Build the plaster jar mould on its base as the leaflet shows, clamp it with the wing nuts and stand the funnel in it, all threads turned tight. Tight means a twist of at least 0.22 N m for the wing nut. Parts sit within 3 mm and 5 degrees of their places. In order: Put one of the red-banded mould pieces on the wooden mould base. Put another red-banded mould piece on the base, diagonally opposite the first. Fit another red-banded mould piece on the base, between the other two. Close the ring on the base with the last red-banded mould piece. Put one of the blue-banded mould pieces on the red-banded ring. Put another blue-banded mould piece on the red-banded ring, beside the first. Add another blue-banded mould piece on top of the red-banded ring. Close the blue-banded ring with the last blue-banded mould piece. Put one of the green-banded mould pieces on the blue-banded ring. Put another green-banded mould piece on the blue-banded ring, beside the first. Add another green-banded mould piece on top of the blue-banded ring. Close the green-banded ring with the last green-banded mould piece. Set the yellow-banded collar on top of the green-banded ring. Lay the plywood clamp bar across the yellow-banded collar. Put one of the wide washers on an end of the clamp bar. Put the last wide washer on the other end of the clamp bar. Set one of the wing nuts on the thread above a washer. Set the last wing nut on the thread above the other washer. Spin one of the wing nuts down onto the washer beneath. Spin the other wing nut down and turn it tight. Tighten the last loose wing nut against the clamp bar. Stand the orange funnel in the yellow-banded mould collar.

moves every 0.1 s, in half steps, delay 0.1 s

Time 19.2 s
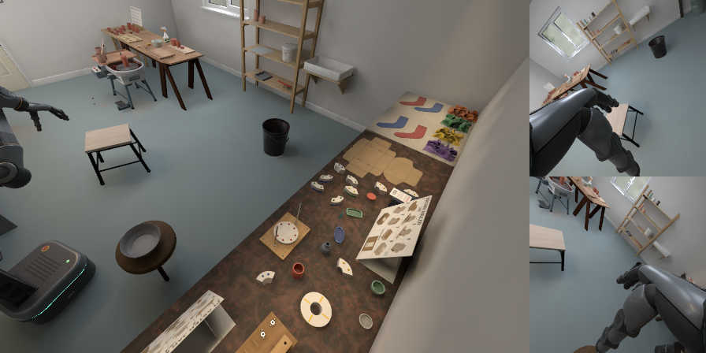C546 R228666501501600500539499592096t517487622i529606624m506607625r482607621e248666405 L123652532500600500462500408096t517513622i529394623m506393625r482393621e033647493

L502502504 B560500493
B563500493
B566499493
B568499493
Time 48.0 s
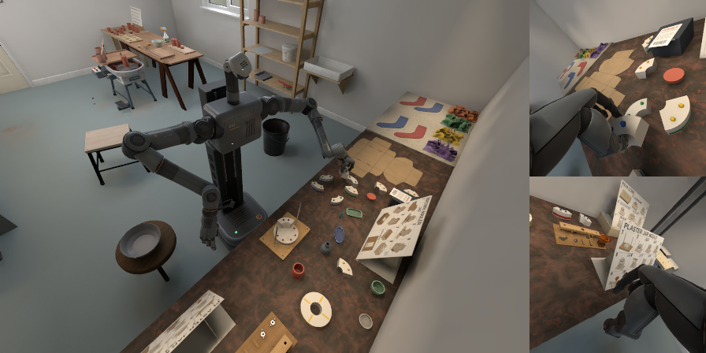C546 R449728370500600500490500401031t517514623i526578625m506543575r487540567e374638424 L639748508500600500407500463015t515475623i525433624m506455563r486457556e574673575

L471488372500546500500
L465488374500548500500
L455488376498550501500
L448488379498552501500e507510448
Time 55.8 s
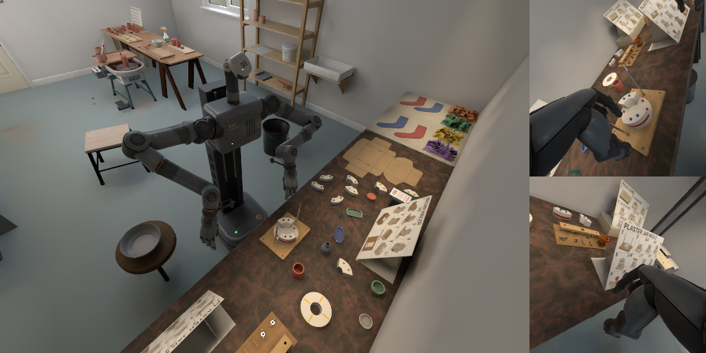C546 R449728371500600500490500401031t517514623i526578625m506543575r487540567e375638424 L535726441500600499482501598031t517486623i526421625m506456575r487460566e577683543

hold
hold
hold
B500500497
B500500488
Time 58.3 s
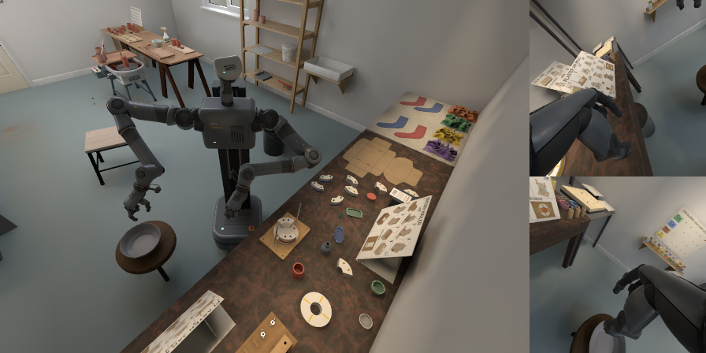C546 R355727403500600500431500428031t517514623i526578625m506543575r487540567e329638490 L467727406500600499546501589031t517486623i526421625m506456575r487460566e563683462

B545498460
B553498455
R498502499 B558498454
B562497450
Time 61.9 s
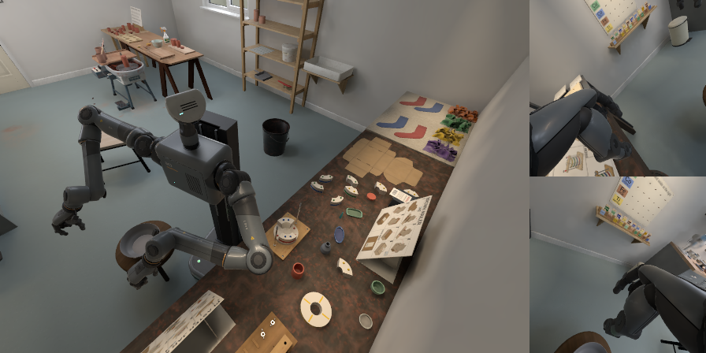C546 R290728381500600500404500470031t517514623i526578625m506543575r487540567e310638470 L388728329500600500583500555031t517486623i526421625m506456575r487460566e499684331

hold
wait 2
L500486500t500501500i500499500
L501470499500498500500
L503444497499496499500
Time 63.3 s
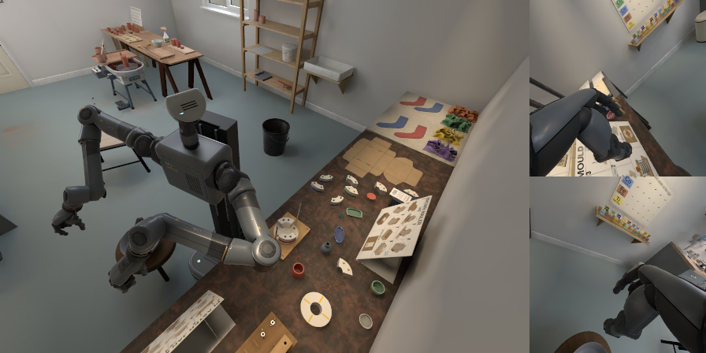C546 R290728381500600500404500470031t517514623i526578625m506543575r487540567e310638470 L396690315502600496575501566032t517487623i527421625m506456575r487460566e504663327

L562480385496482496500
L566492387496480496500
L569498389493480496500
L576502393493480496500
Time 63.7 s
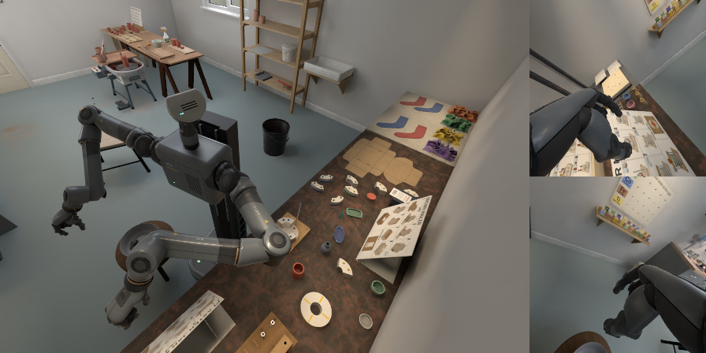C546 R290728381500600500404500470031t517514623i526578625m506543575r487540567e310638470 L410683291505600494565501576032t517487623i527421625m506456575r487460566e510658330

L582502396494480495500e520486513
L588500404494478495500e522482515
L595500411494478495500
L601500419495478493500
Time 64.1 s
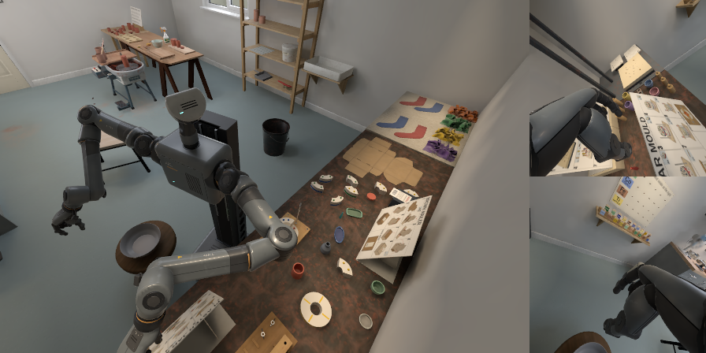C546 R290728381500600500404500470031t517514623i526578625m506543575r487540567e310638470 L430683265510599491550502586032t517487623i527421625m506456575r487460566e515655333

L606500426495478493500
L612500434494478495500
L618500442494478495500
L622500452497480494500
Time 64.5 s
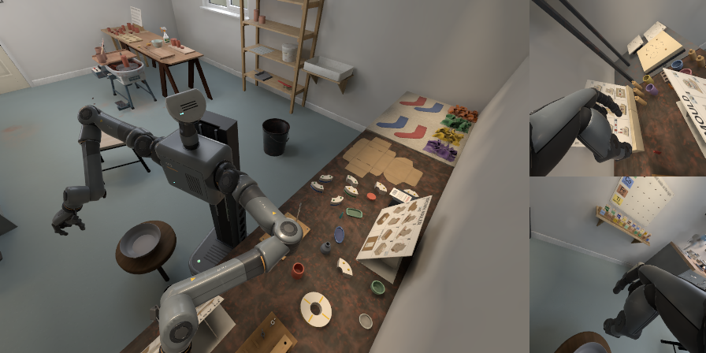C546 R290728381500600500404500470031t517514623i526578625m506543575r487540567e310638470 L453683248516598490536503593032t517487623i527421625m506456575r487460566e520653337

L624500459497480494500
L626500469495478493500e527470530
L628502476498478493500
L628508482498480493500
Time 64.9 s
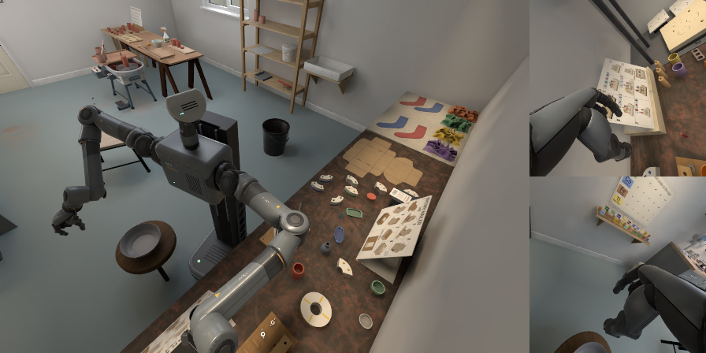C546 R290728381500600500404500470031t517514623i526578625m506543575r487540567e310638470 L481683239522597491520504598032t517487623i527421625m506456575r487460566e525648342

L625524485497482494500
L618548486497482494500
L607570487500482494500
L589590489500484494500
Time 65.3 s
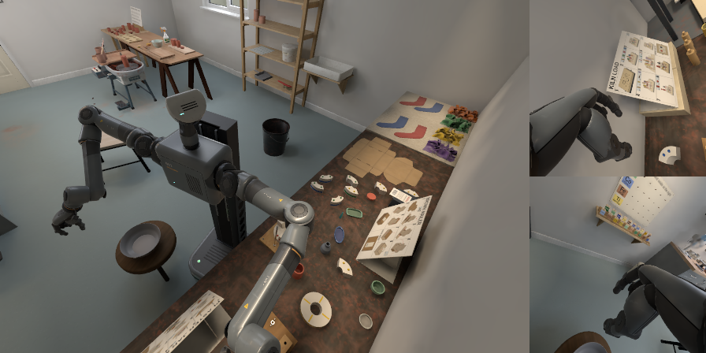C546 R290728381500600500404500470031t517514623i526578625m506543575r487540567e310638470 L509688235527596493506505600032t517487623i527421625m506456575r487460566e530645348

L570606491500484494500
L555618493500486494500
L542626495498488496500
L531630496498488496500
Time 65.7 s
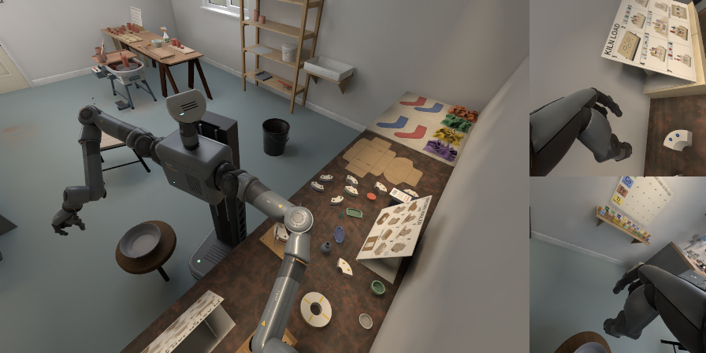C546 R290728381500600500404500470031t517514623i526578625m506543575r487540567e310638470 L526711234531595498494505600032t517487623i527421625m506456575r487460566e530653347

L521630498498490496500
L513626498497494497500e474568481
L507618498499498499500
L501600499
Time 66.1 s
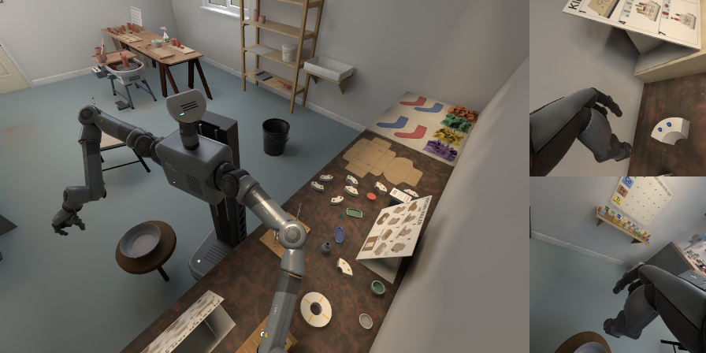C546 R290728381500600500404500470031t517514623i526578625m506543575r487540567e310638470 L532739233534594499487505599032t517487623i527421625m506456575r487460566e525668343

L497586500
L496560499
L497538500
L499518501
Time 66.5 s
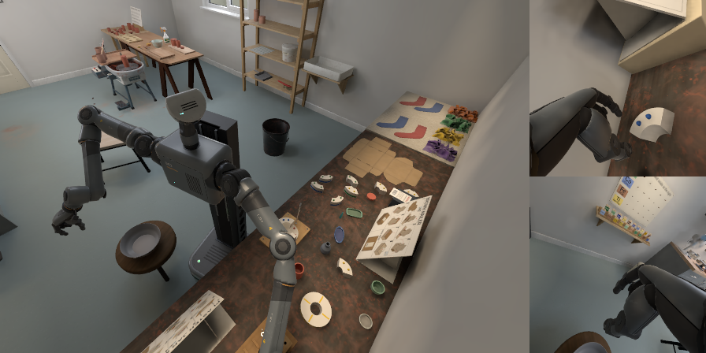C546 R290728381500600500404500470031t517514623i526578625m506543575r487540567e310638470 L532757233534594499487505599032t517487623i527421625m506456575r487460566e518680341

hold
hold
L500484500
L499470499
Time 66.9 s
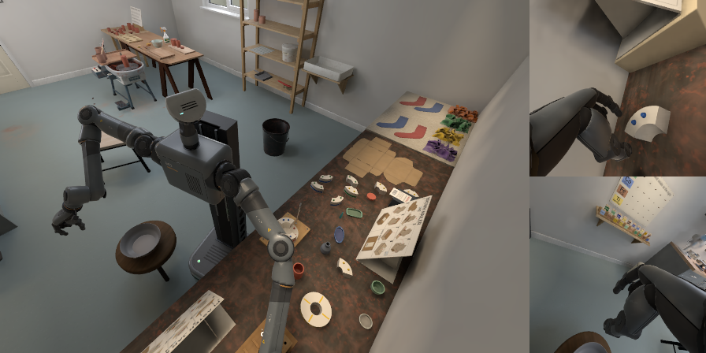C546 R290728381500600500404500470031t517514623i526578625m506543575r487540567e310638470 L532760233534594499487506599032t517487623i527421625m506456575r487460566e517681341

L494458497
L489456498
L477470493500502500500
L468492490
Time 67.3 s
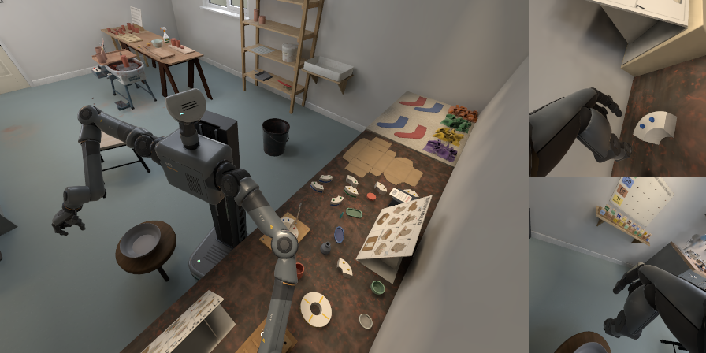C546 R290728381500600500404500470031t517514623i526578625m506543575r487540567e310638470 L531752232534594499487506599032t517487623i527421625m506456575r487460566e521677342

L471520493
L483540495
L491540498
L499532499
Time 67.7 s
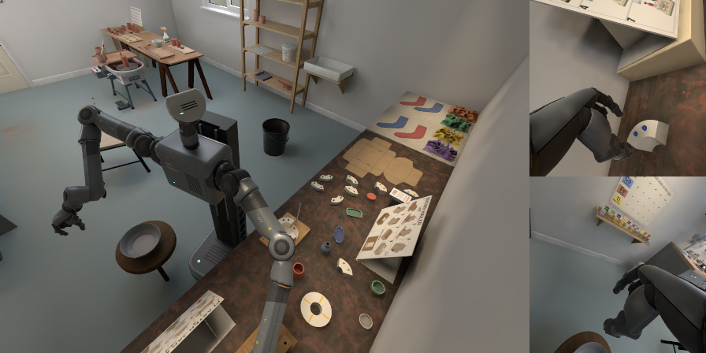C546 R290728381500600500404500470031t517514623i526578625m506543575r487540567e310638470 L525755231534594499488506599032t517487623i527421625m506456575r487460566e517680340

L500518500
hold
hold
L501510501
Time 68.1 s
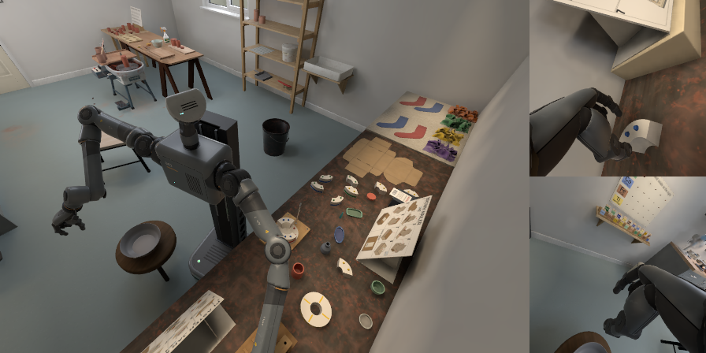C546 R290728381500600500404500470031t517514623i526578625m506543575r487540567e310638470 L525759231534594499488506599032t517487623i527421625m506456575r487460566e515683339

L501522501
L500534500
L500538500
L499534501
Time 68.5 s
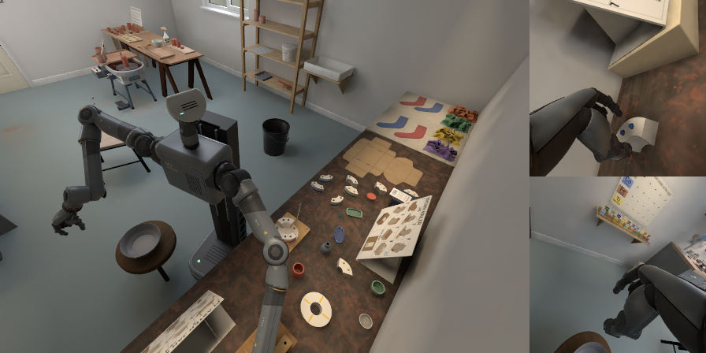C546 R290728381500600500404500470031t517514623i526578625m506543575r487540567e310638470 L525764231534594499488506599032t517487623i527421625m506456575r487460566e512685339

L499524499
L500512500
hold
L501500501
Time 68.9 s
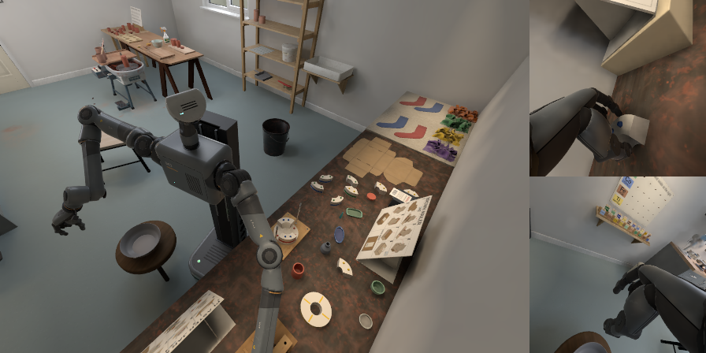C546 R290728381500600500404500470031t517514623i526578625m506543575r487540567e310638470 L525769231534594499488506599032t517487623i527421625m506456575r487460566e508689338

Lt500497500i500503500
Lt500491500i499508500
Lt500488500i499512500
Lt500489500i499512500
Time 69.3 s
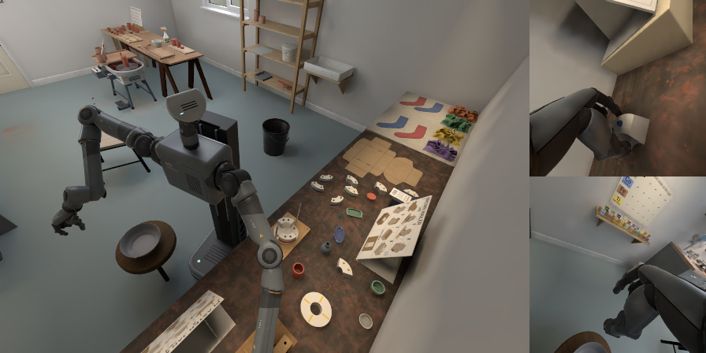C546 R290728381500600500404500470031t517514623i526578625m506543575r487540567e310638470 L525769231534594498488506599024t517482624i526426625m506456575r487460566e508689338

Lt501498500i500503500
Lt501489497i499511496m500500498r500500498
Lt502478494i498521492m500500497r500500497
Lt503474492i498525490m500500497r500500497
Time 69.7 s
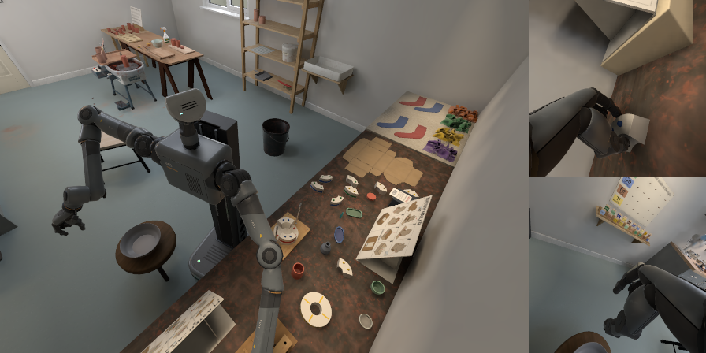C546 R290728381500600500404500470031t517514623i526578625m506543575r487540567e310638470 L525769231534594498488506599016t516476623i525432624m506456573r487460565e508689338

Lm500500497r500500497
Lt505473491i498526490m500500497r500500497
Lm500500497r500500497
Lm500500497r500500497
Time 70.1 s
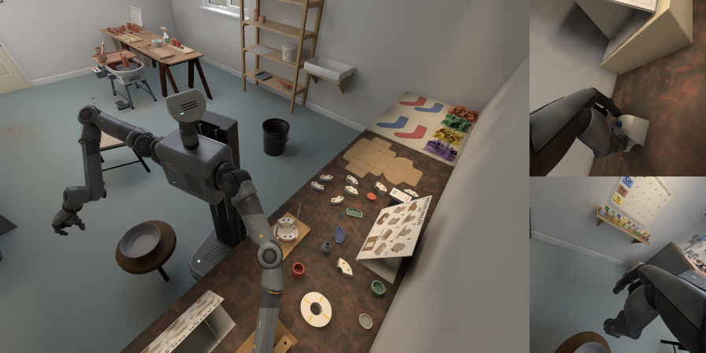C546 R290728381500600500404500470031t517514623i526578625m506543575r487540567e310638470 L525769231534594499488506599014t515475623i525433624m506456569r487460561e508689338

hold
L500496500m500500497r500499497
L500486500
L500470500t506474492m500500497
L497446503m500499498r500499499e543460507
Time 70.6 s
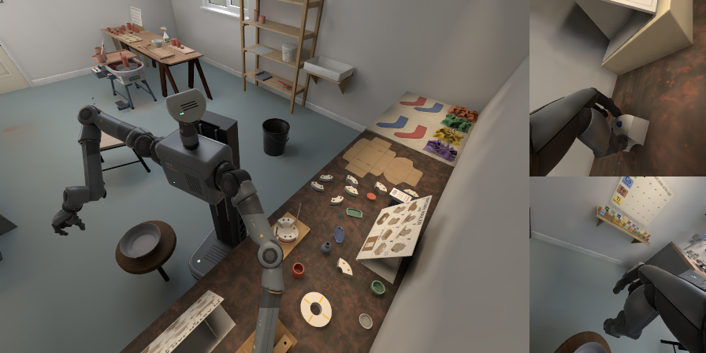C546 R290728381500600500404500470031t517514623i526578625m506543575r487540567e310638470 L525768231534594499488506599014t514475623i525432624m506456566r487459557e509688338

L492422509
L480404522
L462394538
L447394555
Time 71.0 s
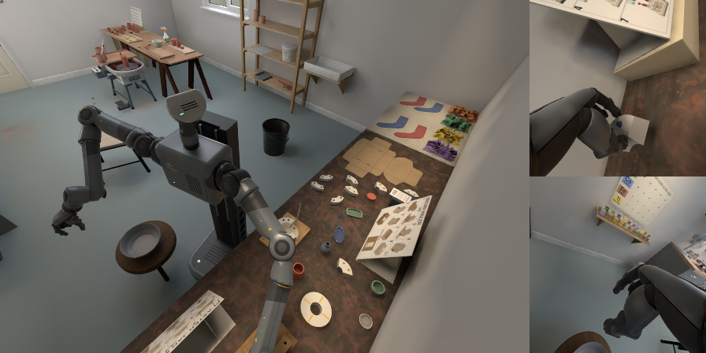C546 R290728381500600500404500470031t517514623i526578625m506543575r487540567e310638470 L523753233534594498488506599015t515475623i525433624m506455564r486458557e520677342

L438400565
L432406568t507475492i498525491r500499500e534412525
L431408570
L431410570
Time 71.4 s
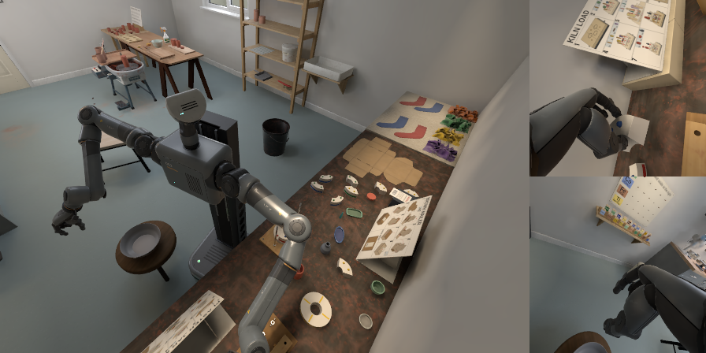C546 R290728381500600500404500470031t517514623i526578625m506543575r487540567e310638470 L510731246534594497488507599015t515475623i525433624m506455564r486457556e531659348

L429410571
L429410571t505476493i498524492
L429410571t504477493i498523492
L431410570
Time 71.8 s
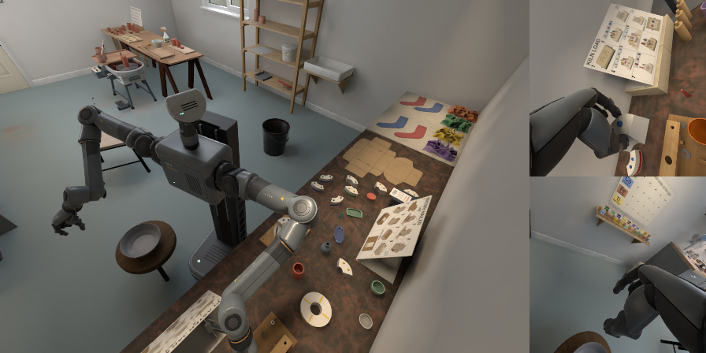C546 R290728381500600500404500470031t517514623i526578625m506543575r487540567e310638470 L495711261534594497488507599015t517475623i525432625m506455564r486457556e533643354

L432412568t504478494i498522492
L436420564t504479495i498521493
L442432558t504480495i498520493
L450450552i498519493
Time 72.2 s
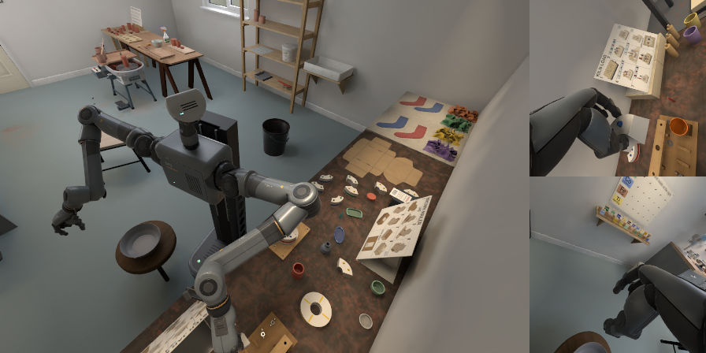C546 R290728381500600500404500470031t517514623i526578625m506543575r487540567e310638470 L480693276534594497488507599016t516476623i525433625m506455564r486457556e533633357

L458470543
L472494528
L485510513t504478494i498520493
L494510503i498521493
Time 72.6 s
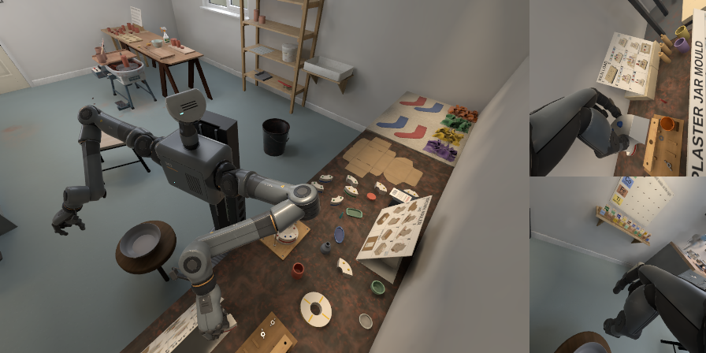C546 R290728381500600500404500470031t517514623i526578625m506543575r487540567e310638470 L471686285534594498488507599016t516476624i525433625m506455564r486457556e532634355

L499504501501500501500t504477493
hold
hold
hold
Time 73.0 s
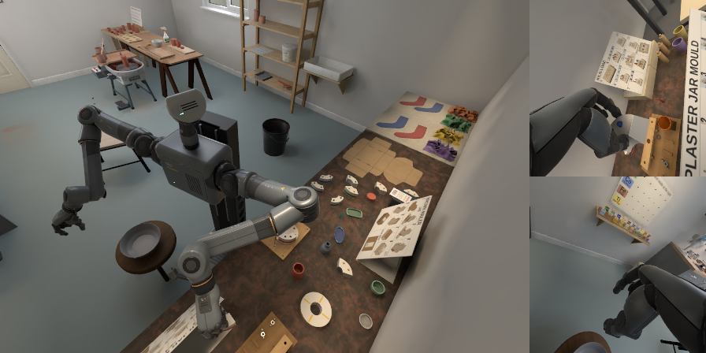C546 R290728381500600500404500470031t517514623i526578625m506543575r487540567e310638470 L471688286534594499488506599016t516476623i525433625m506455564r486457556e532636355

B496500506
B488500517
B480499530
R506494506 L507496507 B473499542
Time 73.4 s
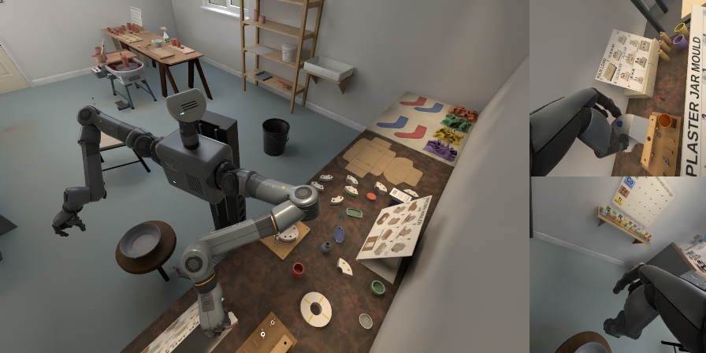C546 R291728379501600500405501469031t517514623i526578625m506543575r487540567e310638470 L474688288534594500486505599015t516475623i525432625m506455564r486457556e535636359

R506494503 B466498551
R503498500 L504498504 B459498559
B455497566
L501496504 B451497571
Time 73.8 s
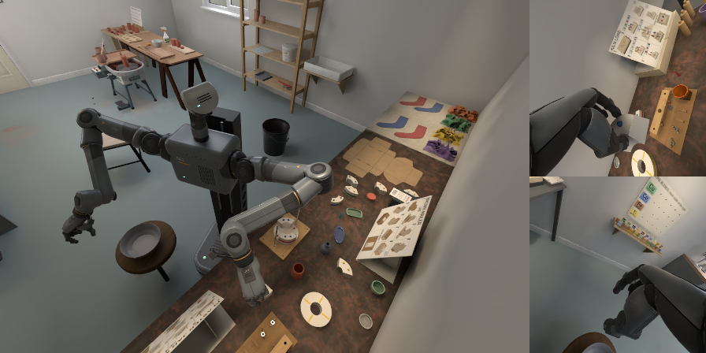C546 R308728371500600500411500454031t517514623i526578625m506543575r487540567e313638464 L503688309534594505471506596015t516475623i525432625m506455564r486457556e551635389

Lt504479494 B449496574
R501498502 B448496575
B448496574
B450497571
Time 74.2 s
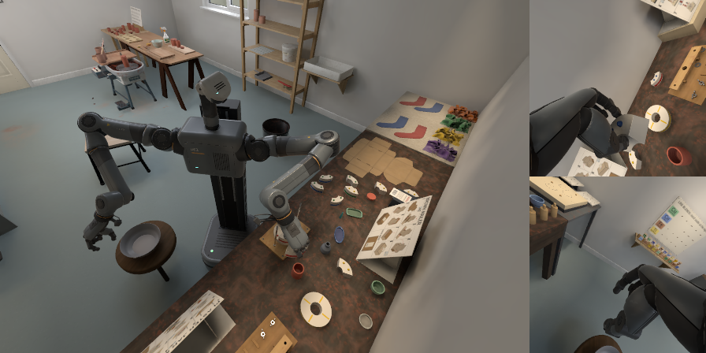C546 R335727365500600500424500435031t517514623i526578625m506543575r487540567e318638456 L539688350531594512450506586015t516476623i525432625m506455564r486457556e567634438

B453497567
B458497562
B463498554
R498502498 B469498543
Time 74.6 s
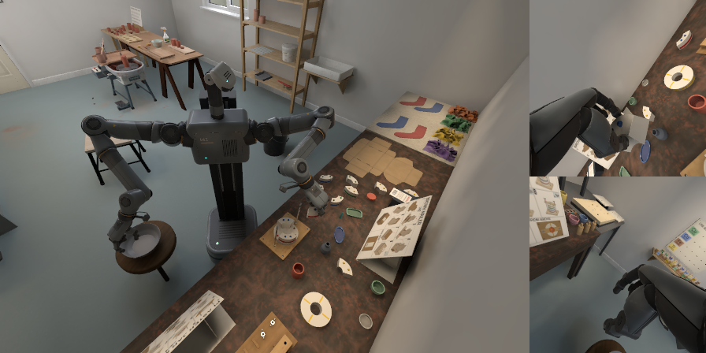C546 R360727366500600500439500421031t517514623i526578625m506543575r487540567e324638450 L562688393528594518433506574015t516476623i525432625m506455564r486457556e572634485

L497500494 B476499532
B485499521
L497500494 B493499510
R498504496 L497502492
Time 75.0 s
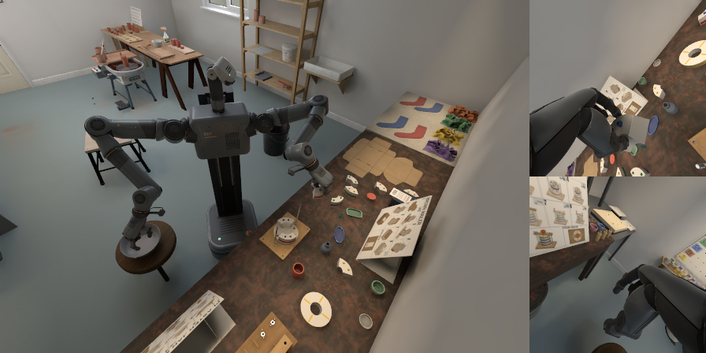C546 R371727368500600500447500415031t517514623i526578625m506543575r487540567e328638448 L570688416526594521426506567015t516476623i525432625m506455564r486457556e570635509

hold
hold
hold
hold
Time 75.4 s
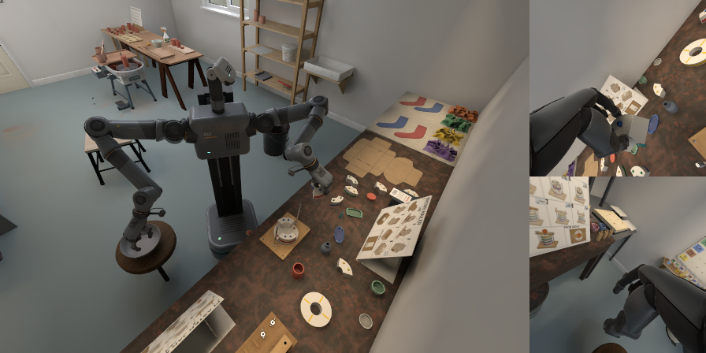C546 R372728368500600500448500415031t517514623i526578625m506543575r487540567e328638449 L570688417526594521425506566015t516476623i525432625m506455564r486457556e571636509

hold
hold
hold
hold
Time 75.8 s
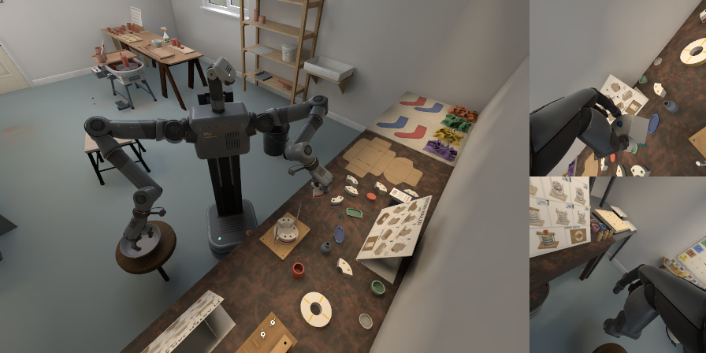C546 R372728368500600500448500414031t517514623i526578625m506543575r487540567e328638448 L570688417526594521425506566015t516476623i525432625m506455564r486457556e571636510

L498488498500504500500 B500500500
L493480493500510500500
L484490478500520500500
L472508463500532500500
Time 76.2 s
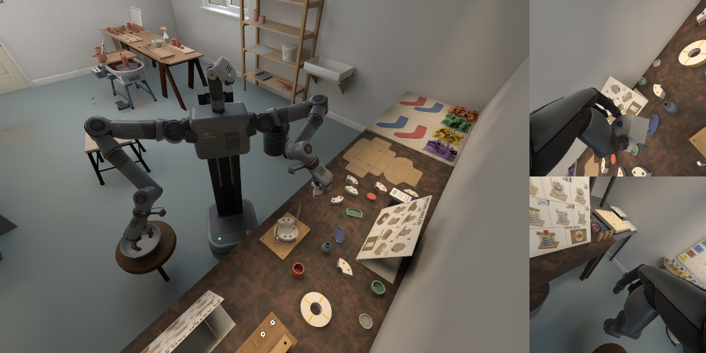C546 R372728368500600500448500414031t517514623i526578625m506543575r487540567e328638448 L570686417527594521427506569015t516476623i525432625m506455564r486457556e570635510

L465530449500548500500
L460546446498560500500
L459554450498568500500
L458556458498572500500
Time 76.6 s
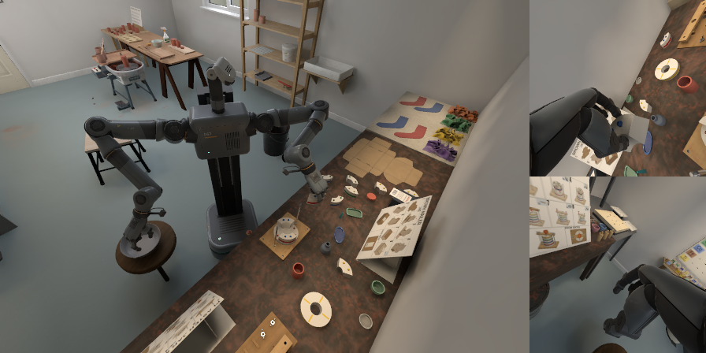C546 R372728368500600500448500414031t517514623i526578625m506543575r487540567e328638448 L563692406532594511455505589015t516476623i525432625m506455564r486457556e572641507

L456556466498574502500
L455556474500574502500
L454556485498574500500
L455556492498574500500
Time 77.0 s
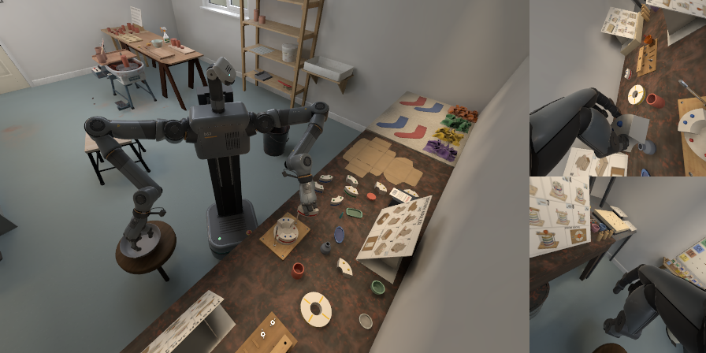C546 R372728368500600500448500414031t517514623i526578625m506543575r487540567e328638448 L553704398533594493508505600015t516476623i525432625m506455564r486457556e573644508

L452556503500574502500
L449554509500574502500
L451552517498572502500
L452554523498568500500
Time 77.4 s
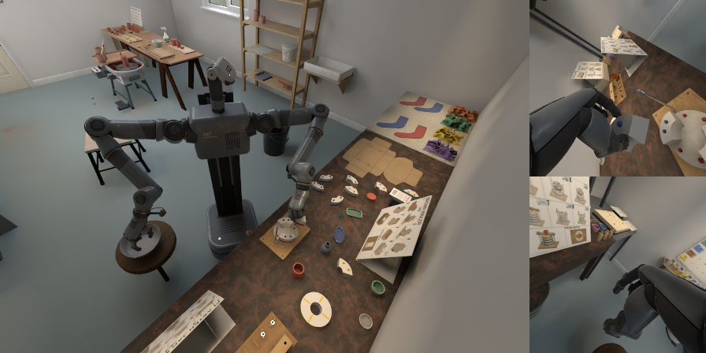C546 R372728368500600500448500414031t517514623i526578625m506543575r487540567e328638448 L542717397524594477560505580015t516476623i525432625m506455564r486457556e573647508

L449558529500564500500
L445560532502562500500
L452554527500550500500
L464548522500536502500
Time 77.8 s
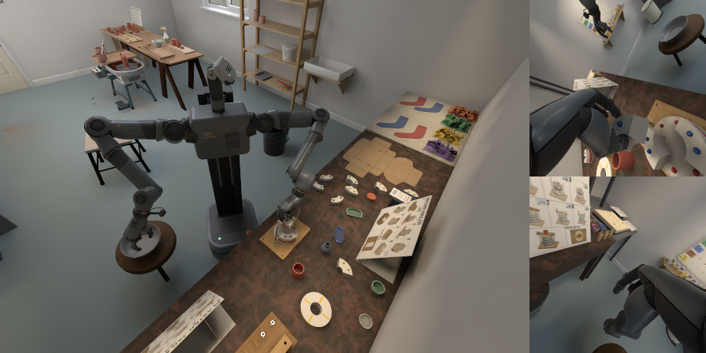C546 R372728368500600500448500414031t517514623i526578625m506543575r487540567e328638448 L530729402509594468591505541015t516476623i525432625m506455564r486457556e574652504

L474550517502520500500
L481554512
L489548507500500500500
L496536502
